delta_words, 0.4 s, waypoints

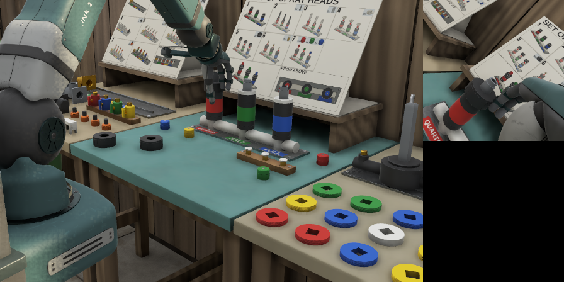R 21 289 1267, 11 97 24, 42 -26 87, 64, tips 15 7 124, 22 86 125, 6 86 125. Base. Camera 413, 0 32 95, 100 -1 0

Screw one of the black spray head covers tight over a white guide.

R left 55 down 1 away 6 ccw 4 close 1t500499500i502499500m500500500 B500500500
